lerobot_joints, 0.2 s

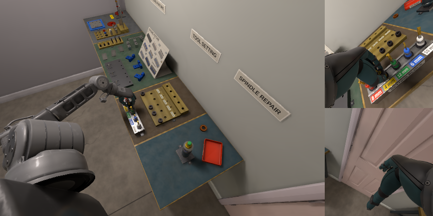R joints -1 70 49 135 85 -107 31, 344 -400 484, 0 0 -100, 100 0 0, 96, tips 15 -12 123, 21 106 124, 4 106 125, -13 107 122. L joints -48 33 49 101 82 -57 -52, 246 614 65, 1 1 -100, -98 19 -1, 16, tips 22 -32 124, 23 -65 125, 5 -61 125, -10 -43 56. Torso joints 689. Base. Head 63 56. Camera 192 64 782, 25 50 -83, 89 -45 0
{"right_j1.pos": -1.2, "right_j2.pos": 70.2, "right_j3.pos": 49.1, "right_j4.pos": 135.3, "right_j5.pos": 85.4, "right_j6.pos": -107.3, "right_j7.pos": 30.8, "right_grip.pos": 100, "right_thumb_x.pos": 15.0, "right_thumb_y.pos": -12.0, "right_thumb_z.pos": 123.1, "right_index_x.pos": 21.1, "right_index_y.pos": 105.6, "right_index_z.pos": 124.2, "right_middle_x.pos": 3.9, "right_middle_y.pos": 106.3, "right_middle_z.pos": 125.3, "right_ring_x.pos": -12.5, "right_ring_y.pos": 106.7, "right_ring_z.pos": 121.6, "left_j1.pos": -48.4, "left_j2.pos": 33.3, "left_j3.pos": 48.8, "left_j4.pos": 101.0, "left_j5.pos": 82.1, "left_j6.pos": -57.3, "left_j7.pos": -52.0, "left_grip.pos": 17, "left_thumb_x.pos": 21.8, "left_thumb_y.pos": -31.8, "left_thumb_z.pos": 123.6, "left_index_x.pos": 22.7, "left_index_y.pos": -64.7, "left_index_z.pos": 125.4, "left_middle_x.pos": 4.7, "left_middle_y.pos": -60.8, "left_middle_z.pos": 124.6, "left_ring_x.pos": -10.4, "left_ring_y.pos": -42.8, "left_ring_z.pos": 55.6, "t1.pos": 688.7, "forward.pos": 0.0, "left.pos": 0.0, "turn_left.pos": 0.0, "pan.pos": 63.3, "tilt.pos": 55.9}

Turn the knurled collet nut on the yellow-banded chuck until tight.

{"right_j1.pos": -1.2, "right_j2.pos": 70.2, "right_j3.pos": 49.1, "right_j4.pos": 135.3, "right_j5.pos": 85.4, "right_j6.pos": -107.3, "right_j7.pos": 30.8, "right_grip.pos": 100, "right_thumb_x.pos": 14.9, "right_thumb_y.pos": -12.0, "right_thumb_z.pos": 123.1, "right_index_x.pos": 21.1, "right_index_y.pos": 105.6, "right_index_z.pos": 124.3, "right_middle_x.pos": 3.9, "right_middle_y.pos": 106.3, "right_middle_z.pos": 125.3, "right_ring_x.pos": -12.6, "right_ring_y.pos": 106.7, "right_ring_z.pos": 121.6, "left_j1.pos": -48.4, "left_j2.pos": 33.2, "left_j3.pos": 48.8, "left_j4.pos": 101.1, "left_j5.pos": 82.0, "left_j6.pos": -57.4, "left_j7.pos": -51.9, "left_grip.pos": 1, "left_thumb_x.pos": 12.2, "left_thumb_y.pos": -56.3, "left_thumb_z.pos": 113.2, "left_index_x.pos": 21.3, "left_index_y.pos": -47.7, "left_index_z.pos": 119.9, "left_middle_x.pos": 5.5, "left_middle_y.pos": -50.8, "left_middle_z.pos": 119.9, "left_ring_x.pos": -10.4, "left_ring_y.pos": -42.8, "left_ring_z.pos": 55.5, "t1.pos": 688.7, "forward.pos": 0.0, "left.pos": 0.1, "turn_left.pos": 0.0, "pan.pos": 63.2, "tilt.pos": 55.9}
